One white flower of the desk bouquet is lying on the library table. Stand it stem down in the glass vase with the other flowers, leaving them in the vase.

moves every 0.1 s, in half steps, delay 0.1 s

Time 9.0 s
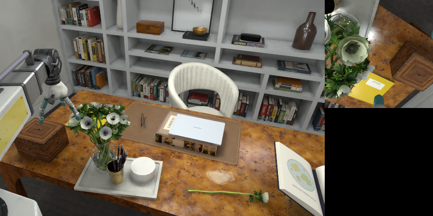C532 R397647467500600500405500531142t500418647i571541647m429541647e400585442

hold
R500494500
R500480500e500480500
R500464500e500466500
R500454500e500456500
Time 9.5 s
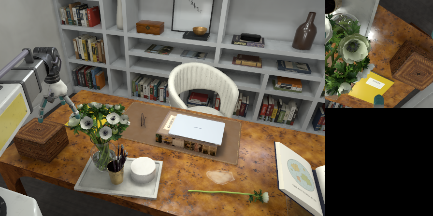C532 R397643467500600500405500531142t500418647i571541647m429541647e400581442

R500458500e500458500
R500472500e500472500
hold
hold
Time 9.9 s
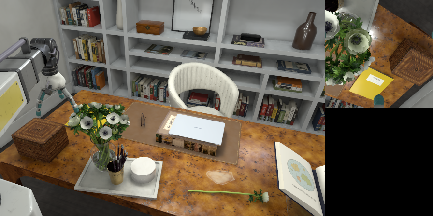C532 R397637467500600500405500531142t500418647i571541647m429541647e400575442

hold
hold
R527498515500508500500t500501500i499500500m501500500
R558498532501516499500t500504500i496498500m504498500
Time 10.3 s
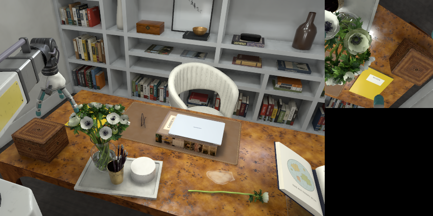C532 R399637468500600500405500533142t500418647i571541647m429541647e401575443

R588500547503524497500t500508500i493496500m507496500
R605500552503528497500t500510500i492495500m508495500
R614500550501530496500t500510500i491495500m509495500
R619500544501530496500t500508500i491495500m509495500
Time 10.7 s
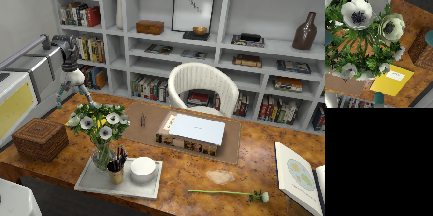C532 R420637479501600501414501550125t500429647i561535647m439535647e418575453

R622500538501530496500t500506500i491495500m509495500
R622500535504528496500t500505500i491495500m509495500
R622500530504528496500t500506500i491494500m509494500
R623500523501528496500t500507500i491494500m509494500
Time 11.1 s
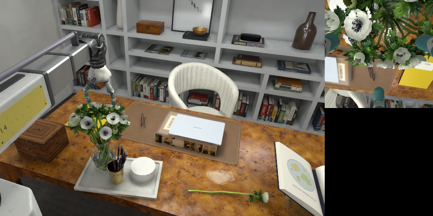C532 R443637486504600503425501566106t500436647i552530647m448530647e434575459

R625500518501528496500t500508500i491494500m509494500
R626500514501528496500t500508500i490495500m510495500
R626500508501528496500t500508500i490495500m510495500
R626500503501526496500t500508500i490494500m510494500
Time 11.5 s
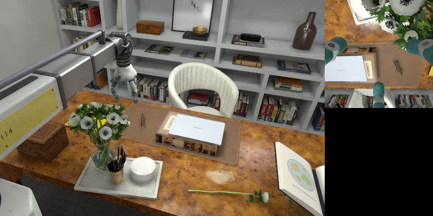C532 R473637491507600502442502582079t500447647i539523647m461523647e461575465

R626500500503526494500t500508500i490494500m510494500
R626498494503526494500t500508500i490494500m510494500
R626498489501526496500t500509499i495497499m505497499
R624500484501526496500t500510500i495497500m505497500
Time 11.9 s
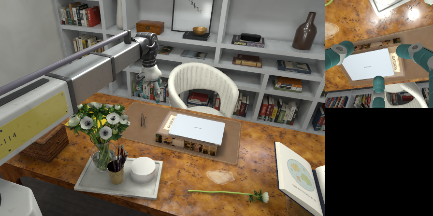C532 R500636490510599502459502591056t500457647i528516647m472516647e483575466

R626500480501526496500t500511500
R624498476501524496500i499500500m501500500
R623498472501524496500t500506498i490494497m510494497
R621498467501524496500t500501500i499499500m501499500
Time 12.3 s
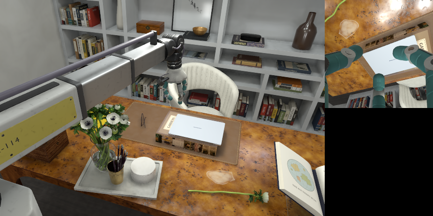C532 R527636485513599501476502597043t500468646i525514646m475514646e506575463

R621498462501524496500t500501500i499500500m501500500
R620498458501524496500t500508498i492496497m508496497
R617498455500524497500t500503500i502501500m498501500
R615500450500524497500
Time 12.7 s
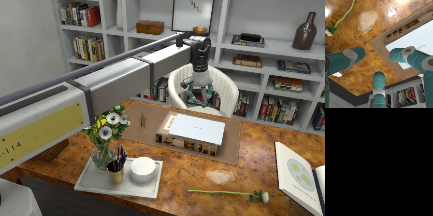C532 R550636478515599500492501600032t500473645i519512645m480512645e522575459

R614500446501524496500i506503502m494503502
R614498443500522494500
R610498439500522494500
R608498438501522496500
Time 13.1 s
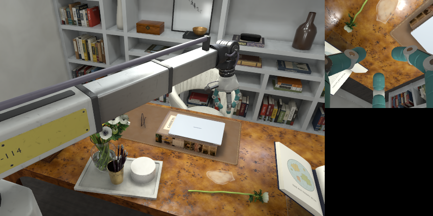C532 R575636467517598497509501600040t500472646i524514647m475514647e544575452

R605498432500524497500
R601498431500522497500
R580500444500516497500
R555498461500512497500
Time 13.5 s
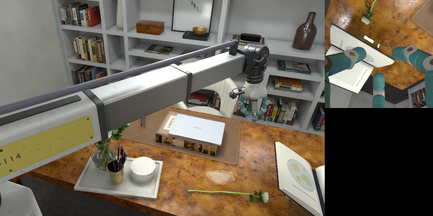C532 R599636452518598495526500596041t500472646i525514647m475514647e567575439

R527498481
hold
hold
hold
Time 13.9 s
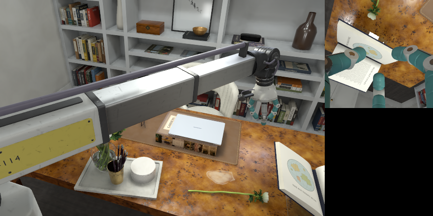C532 R602635450519598494529500596041t500472646i525514647m475514647e570575437

hold
hold
R500504500
R500510500e499512499
R500518500e499518499
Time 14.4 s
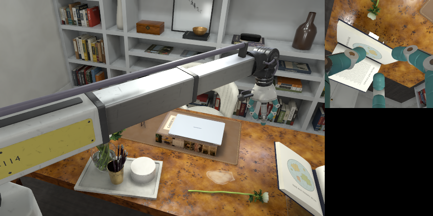C532 R602636450519598494529500596041t500472646i525514647m475514647e570576437

R500526500e499526499
R500534500e499534499
R500540500e499540499
R500546500e500542500
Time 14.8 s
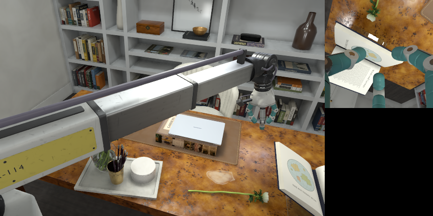C532 R602643450519598494529500596041t500472646i525514647m475514647e570583437

R500552500e501544499
R500558500e504546499
R500556500e501544499
R500556500e500544500
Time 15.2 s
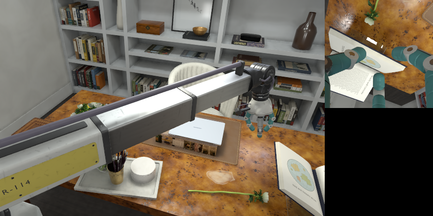C532 R602652450518598494529500596041t500472646i525514647m475514647e571590437

R500558500e500544500
R500556500e500544500
R500556500e499544499
R497558500e500544500
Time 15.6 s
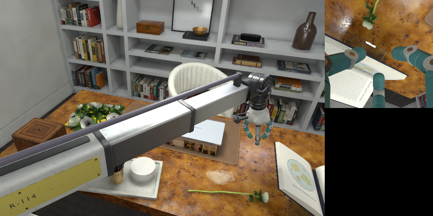C532 R602662450518598494529500596041t500472646i525514647m475514647e571600437

R499558501e500544500
R500558500e500544500
R500556500e500544500
R500556500e500544500
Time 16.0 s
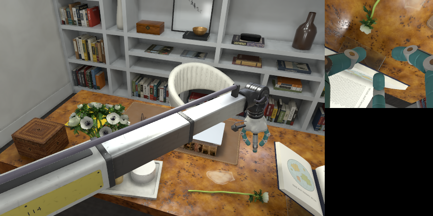C532 R602673450518598494529500596041t500472646i525514647m475514647e571613437

R500556500e500544500
R500558500e500544500
R500558500e501544499
R500558500e501544499
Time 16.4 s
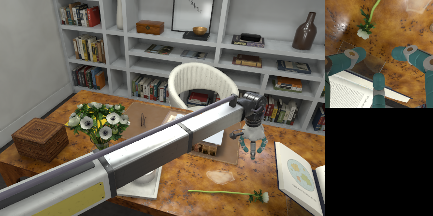C532 R602683450518598494529500596041t500472646i525514647m475514647e571623437

R500558500e500544500
R500558500e500544500
R500558500e500544500
R500556500e500544500
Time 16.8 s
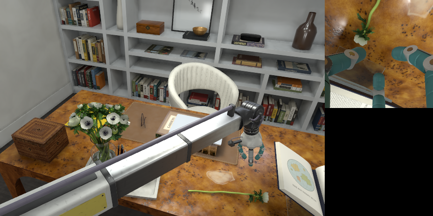C532 R602692450518598494529500596041t500472646i525514647m475514647e571630437

R500558500e500544500
R500556500e500544500
R500556500e500544500
R500556500e500544500
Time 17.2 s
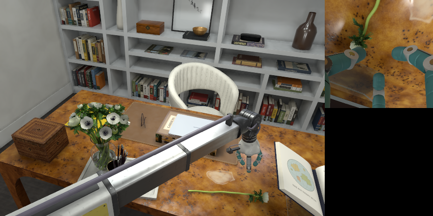C532 R602703450518598494529500596041t500472646i525514647m475514647e571643437

R500556500e500544500
R500556500e500544500
R500558500e500544500
R500556500e500544500
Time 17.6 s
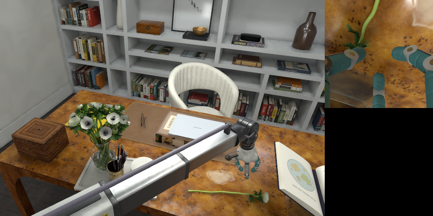C532 R602713450518598494529500596041t500472646i525514647m475514647e571653437

R500554500e497544500
R500546500e496544501
R500538500e494538500
R500524500e497526500
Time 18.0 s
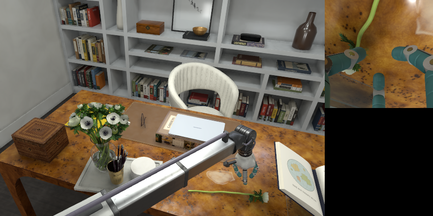C532 R602723450519598494529500596041t500472646i525514647m475514647e570662437

R500512500e499514499
Re499506499
R500502500
hold
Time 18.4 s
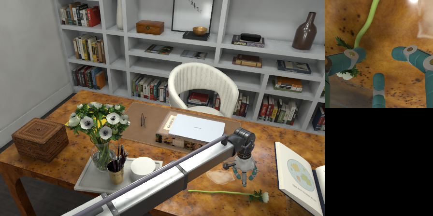C532 R602724450519598494529500596041t500472646i525514647m475514647e570664437

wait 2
R487500485
R476500471
R471500466
R477500475
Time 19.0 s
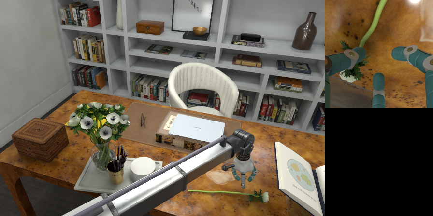C532 R599724446519598494529500596041t500472646i525514647m475514647e566664433

R486500486
hold
hold
hold
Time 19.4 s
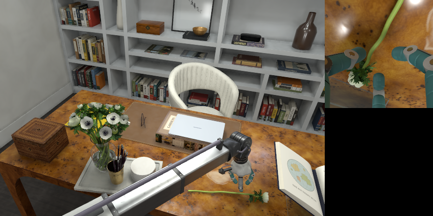C532 R597724443519598494529500596041t500472646i525514647m475514647e564664431

R500500500
R500510500e501510499
R500526500e501526499
R500544500e503540500
R500552500e504546499
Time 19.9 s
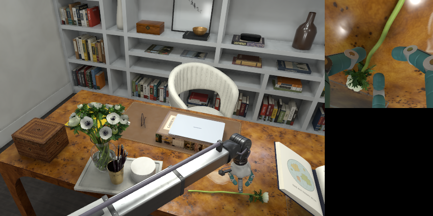C532 R597729443519598494529500596041t500472646i525514647m475514647e565669431

R500552500e503546500
R500544500e500544500
R500528500e500528500
hold
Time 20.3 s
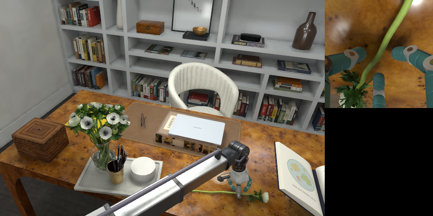C532 R597738443519598494529500596041t500472646i525514647m475514647e565678431

hold
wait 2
Rt500501500i498499500m502499500
Rt500504500i496498500m504498500
Rm505498500
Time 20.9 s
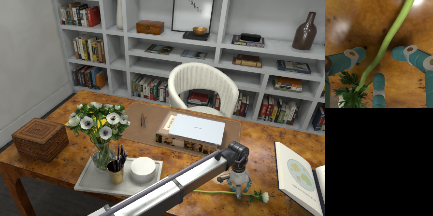C532 R597738443519598494529500596039t500472646i524514647m476514647e565678431

Rt500504500i496497500m505497500
Rt500504500i496497500m504497500
Rt500504500i496497500m504497500
Rt500504500i495498500m505497500
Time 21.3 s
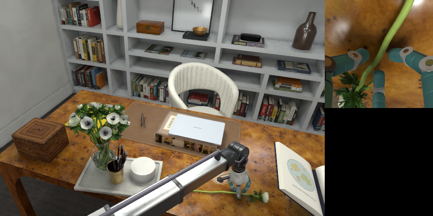C532 R597738443519598494529500596028t500478646i519511647m481511647e565678431

Rt500504500i495498500m505498500
Rt500504500i495498500m505497500
Rt500504500i495497500m505497500
Rt500504501i495497500m505497500
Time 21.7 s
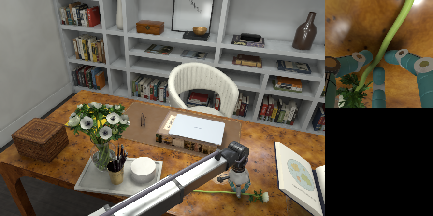C532 R597738443519598494529500596018t500482646i514509647m486508647e565678431

Rt500504501i495497500m505497500
Rt500505500i495497500m505497500
Rt500500499i499499499
Rt500505498i495496497m505497497
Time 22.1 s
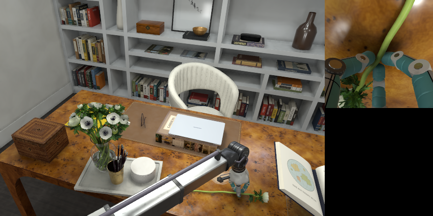C532 R597738443519598494529500596008t500486648i510506648m491505648e565678431

Rt500507496i493495495m507495495
Rm505496495
Rt500508497i494495497m504495497
R497500503t500507497i495495497m504495497
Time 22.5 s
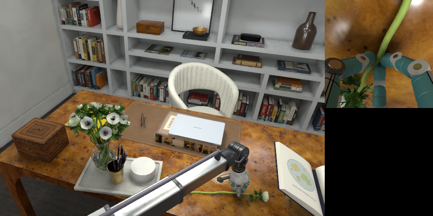C532 R597738443519598494529500596005t500486647i508506646m493505646e565678431

R486500509
R471500519
R456498527
R448498533
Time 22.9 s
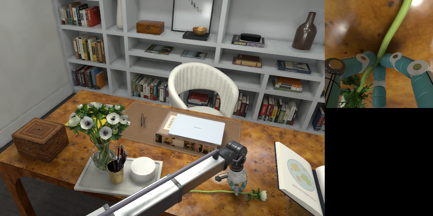C532 R594738445519598494529500596005t500486647i507506646m493505646e562678433

R444500537
R442500539i496494497m504494497
R442500536
R442500536
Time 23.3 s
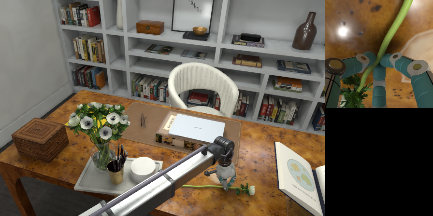C532 R580738453519598494529500596005t500486647i508505646m493505646e548678441

R444500537
R445500536
R455500529
R469500520
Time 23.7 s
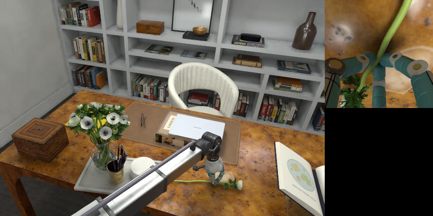C532 R568738461519598494529500596005t500486647i508505646m493504646e538678446

R485500510
hold
Rt500508497i497494498m503494498
hold
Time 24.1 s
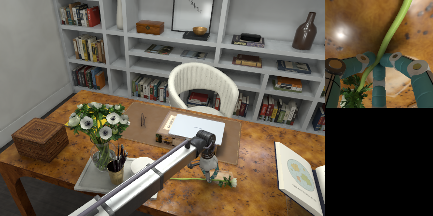C532 R565738462519598494529500596005t500486647i508505646m493504646e536678448

Rt500506497i498496498m502496498
Rt500502499i499499499m501499499
Rt500500499i500501500m500500499
Rt500499500m499500500
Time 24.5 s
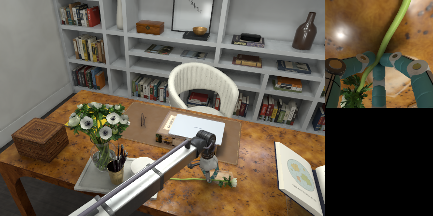C532 R565738462519598494529500596006t500485647i508506646m493505646e536678447

Ri501500500m499500500
Rt500499500i502500500m499500500
Rt500497500i504501500m497502500
Rt500493499i507504500m492504500
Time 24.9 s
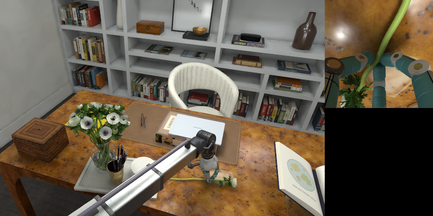C532 R565738462519598494529500596009t500483647i510506647m492506646e536678447

Rt500491499i509505500m489506500
Rt500495499i508504500
Rt500499500
hold
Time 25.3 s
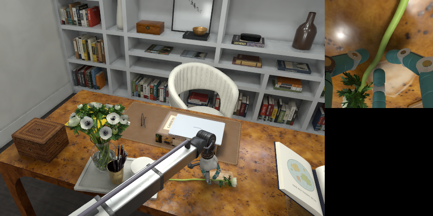C532 R565738462519598494529500596028t500476646i518510646m482511646e536678447

Ri501501500
Rm499500500
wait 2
R500496500
R500482500e500482500
R500464500e500466500
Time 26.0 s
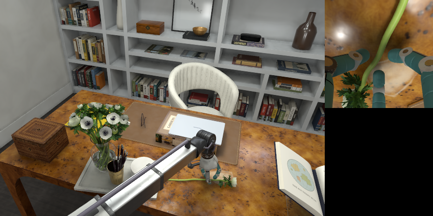C532 R565737462519598494529500596030t500477647i519511646m480511646e536676447

R500450500e499456501
R500444500e497454500
R500442500e496454501
R500444500e497456500
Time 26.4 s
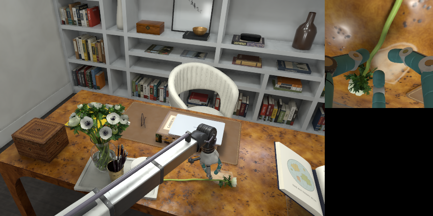C532 R565726462520598494529500596030t500477647i519511646m480511646e536666448

R500452500e503456500
R500470500e504468499
hold
hold
